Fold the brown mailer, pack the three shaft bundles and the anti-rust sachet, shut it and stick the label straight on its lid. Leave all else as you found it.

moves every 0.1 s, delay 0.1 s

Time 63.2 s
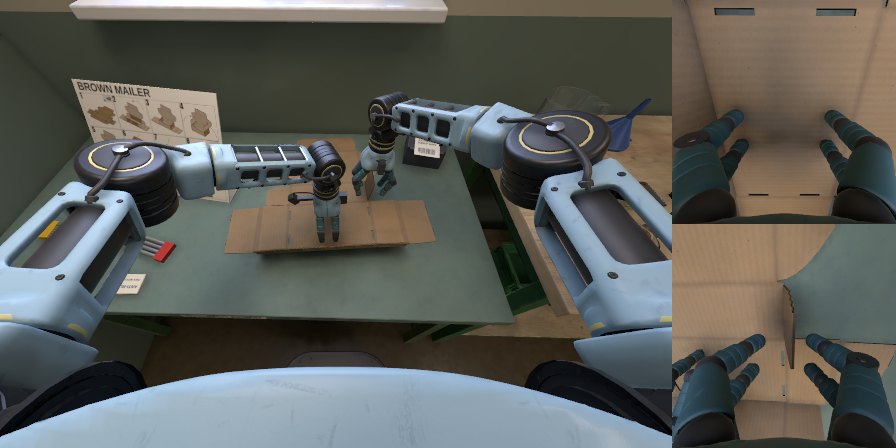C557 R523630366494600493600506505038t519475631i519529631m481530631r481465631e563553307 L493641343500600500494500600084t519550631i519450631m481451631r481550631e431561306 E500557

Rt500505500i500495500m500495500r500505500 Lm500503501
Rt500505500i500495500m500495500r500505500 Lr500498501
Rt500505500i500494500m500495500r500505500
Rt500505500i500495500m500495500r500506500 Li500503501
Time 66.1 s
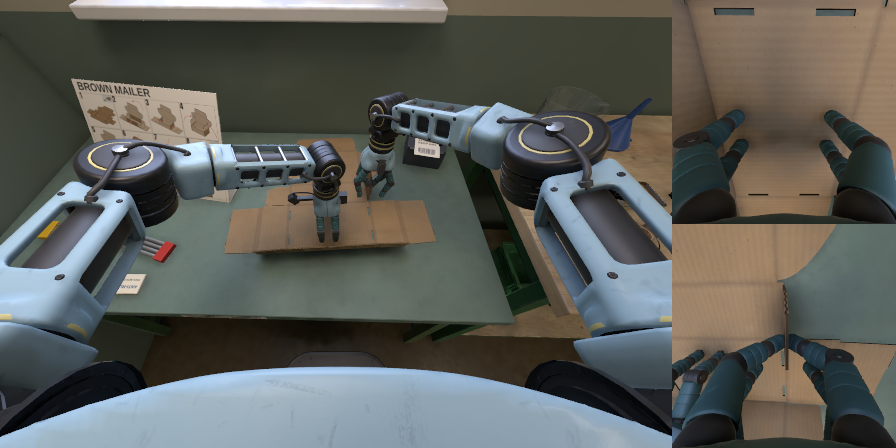C557 R523631366494600492600506505000t519496630i519508631m481536636r481462635e563553307 L493641343500600500494500600083t518550631i519451631m481451631r481550631e431561306 E500557

Rm500518498r500482498 Lt500500499
Lm500498501
hold
hold
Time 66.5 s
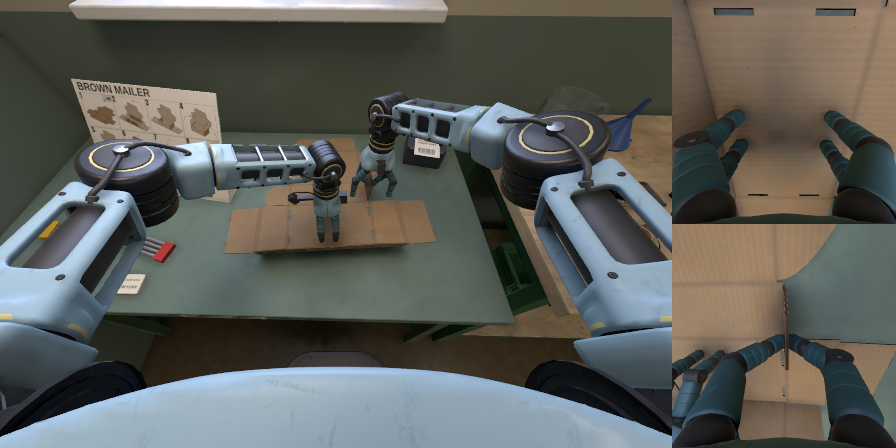C557 R523631366494600492600506505000t519496630i519508631m481552634r481445633e563553307 L493641343500600500494500600083t518550630i519451631m481450631r481550630e431561306 E500557

Lt501500501i500502501m500498500r500501501
hold
R500499500
hold
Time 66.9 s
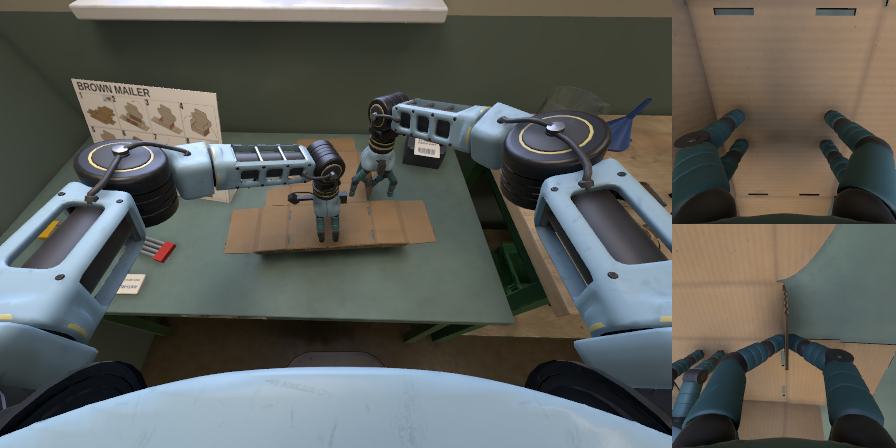C557 R523631366494600492600506505000t519496630i519508631m481553634r481444633e563553307 L493641343500600500494500600083t519550631i519451631m481451631r481550631e431561306 E500557

hold
R500499496508500498500
R499499492515500496500e523474496 Lm500497500
R499499488521500495500 Li500501501
R500499486523500496500 Lt500501501
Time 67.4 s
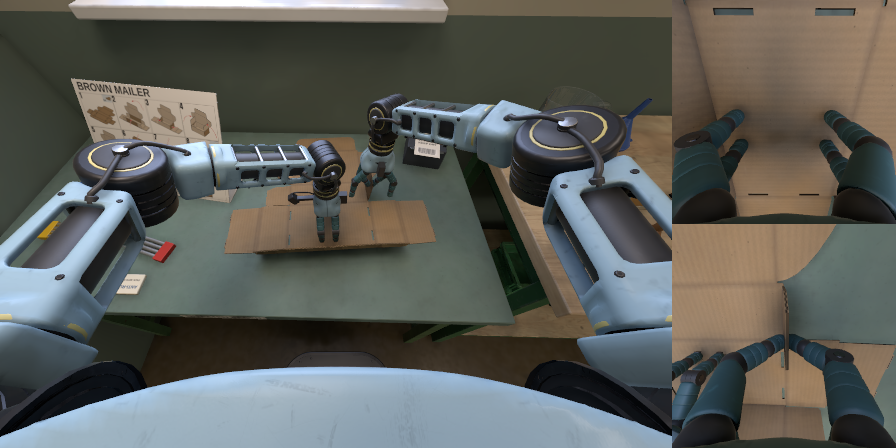C557 R523630365497600502600503506000t519496630i519508631m481553634r481444633e568547306 L493641343500600500494500600083t519550631i519451631m481450631r481550631e431561306 E500557

R501500485524500498500e524472492
R501501483524500500500e524481492 Lt500501500i500501500
R501503477522500501500e527490491
R500504470520500502500e526500492 Lr500501500
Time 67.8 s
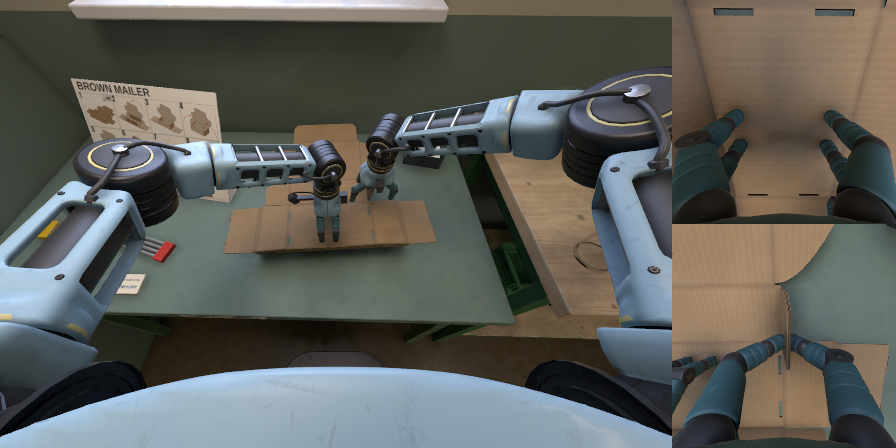C557 R524631361500596529600499506000t519496630i519508631m481553634r481444633e576539303 L493641343499600500494500600083t518549631i519450631m481449631r481550631e431561305 E500557

R500507467513500502500e524508493 Lm500499500
R500510468e521513494 Lt501502500r500502500
R501513473502500501500e515515496 Lt501503500
R501515477500500500500
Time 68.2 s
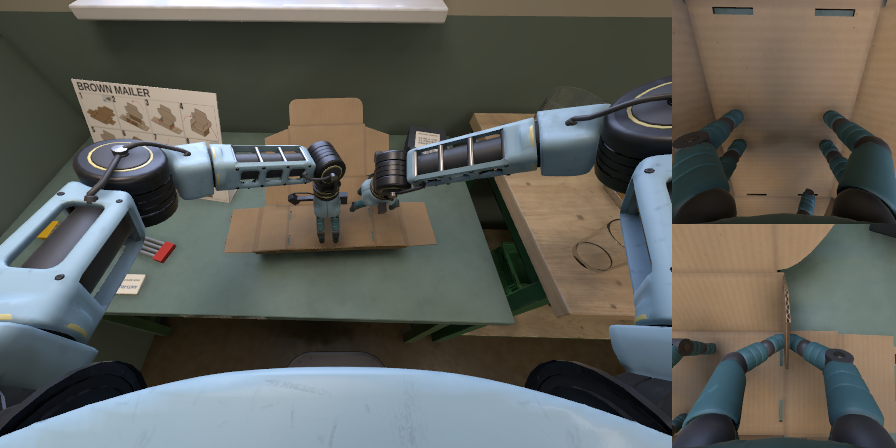C557 R524633351498590543600500506000t519496630i519508631m481553634r481444633e583542301 L493641343500600501495499600083t519549631i519450631m481448631r481549631e430561306 E500557

R501512485 Lm500501500
hold
Li500502501
Lt500503500m500501500r500503500
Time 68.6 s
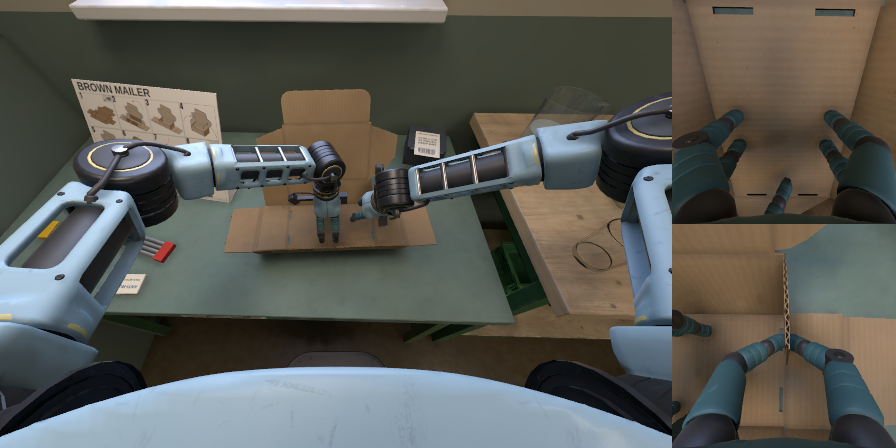C557 R524635348497590544600500506000t519496630i519508631m481553634r481444633e585544301 L493641343500600501495499600084t519549631i519450631m481448631r481550631e431561306 E500557

R500503498 Lm500502500
hold
Rm500511498r500491498 Lm500502501
hold
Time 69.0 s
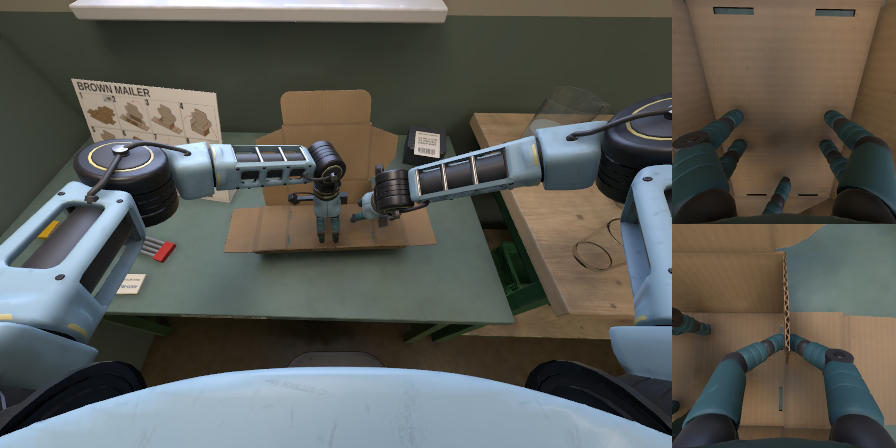C557 R524636348497590544600500506000t519496630i519508631m481554634r481444633e584544301 L493641343500600501495499600084t519550631i519450631m481449631r481550631e431561306 E500557

Rm500510498r500491498 Lt500503500m500502501
Rm500508497r500494498
Rm500505498
Lm500503501
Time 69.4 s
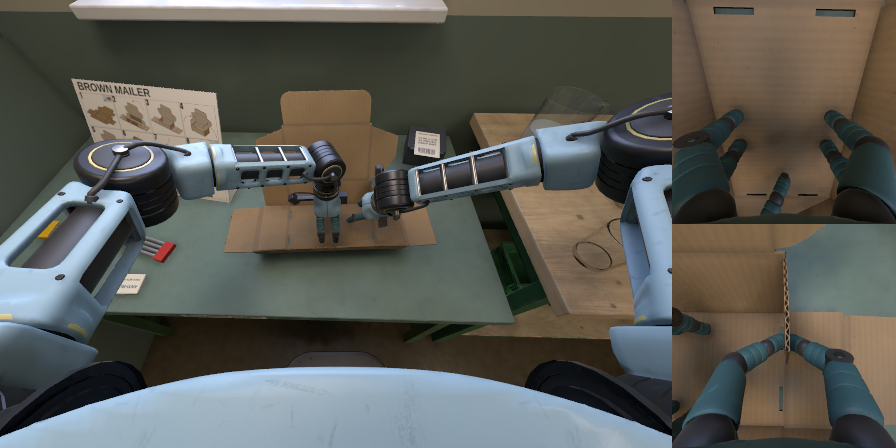C557 R524636348497590544600500506000t519496630i519508631m481566631r481434631e584544301 L493641343500600500495500600084t518550631i519450631m481449631r481550631e431561306 E500557

hold
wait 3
R501504496500501500500 Lt500493496i500510493m500511495r500491494
R501507494502501500500 Lt500489490i500512489m500512491r500488490
R501509492503502500500 Lt500484487i500517486m500516488r500484487
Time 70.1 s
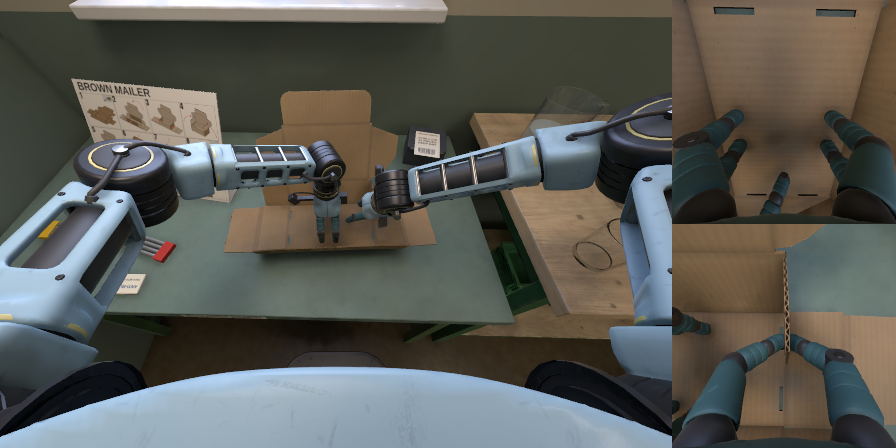C557 R524636347497590544600500506000t519496630i519508631m481568630r481432630e585544301 L493641343500600500495500600079t518549629i519454628m481450629r481548629e431561306 E500557

R501510491503502500500 Lt500490492i500507492m500512492r500491492
R501511492 Lt500493493i500506493m500511493r500492493
R501511494501501499500 L499499498t500495495i500505495m500509494r500494494
R501512497 L496488494500501498500t500492498i500512497m500513497r500488497
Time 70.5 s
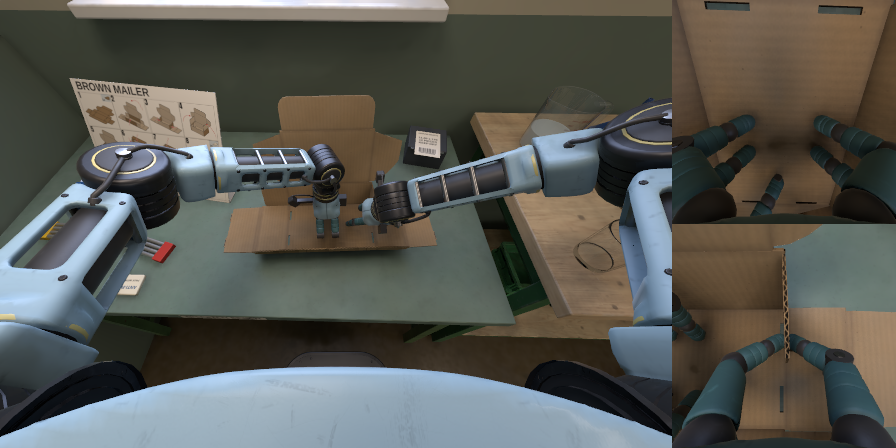C557 R524638345498588548600500504000t519496630i519508631m481568630r481432630e585546300 L492643342500600500494500600049t518532616i519468616m481466617r481533616e431562305 E500557

R501512498 L489477491500502495500t500485494i500522490m500522491r500478491
R501511499 L471475493501502489500t500500499i500499499m500500498r500500499
L452480497501501484500
L438488501501500481500i500489503m500490502
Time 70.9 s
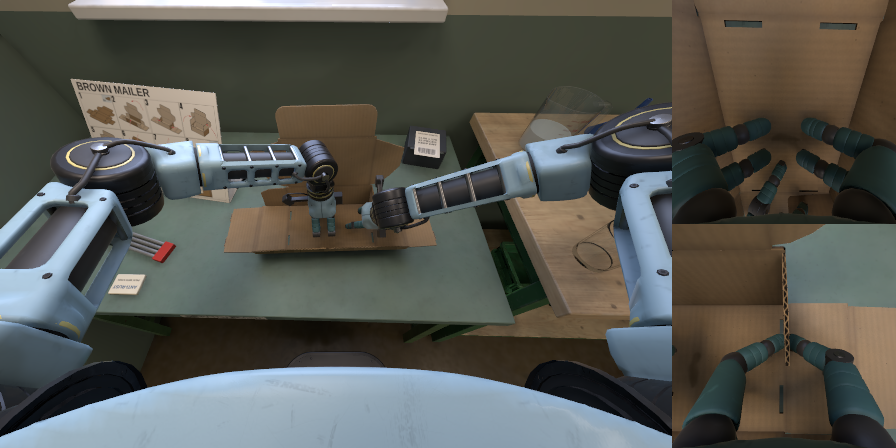C557 R524639345498587549600500504000t519496630i519508630m481568630r481432630e584547301 L487637340507600501496500600032t519525613i519478612m481477613r481523613e417559303 E500557

Rr500500501 L431493503500500479500
L429496504500500479500
Rm500499501r500501501 L428498504500500479500
Rr500500501 L428499504501500479500
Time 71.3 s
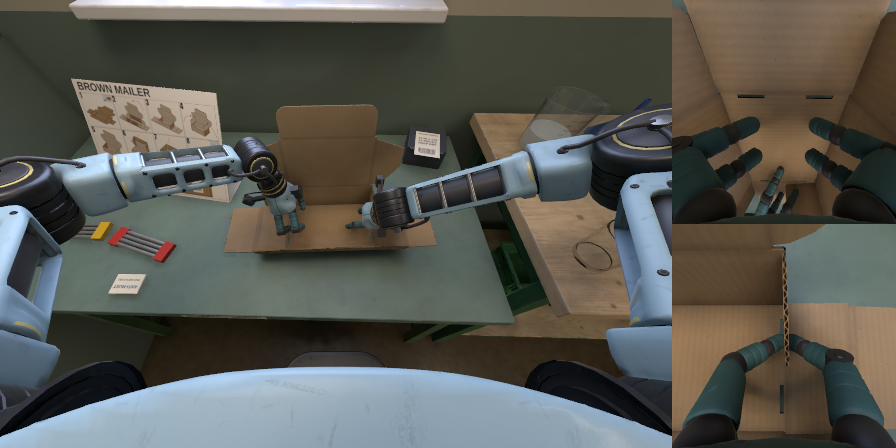C557 R524639345497587549600500504000t519496630i519508630m481568630r481432631e585547301 L467635341529596501496500600044t518530614i519470614m481470614r481530614e395560290 E500557

L429500504501500480500
L435500511501500480500
L444500521501500481500
L464500536501500484500
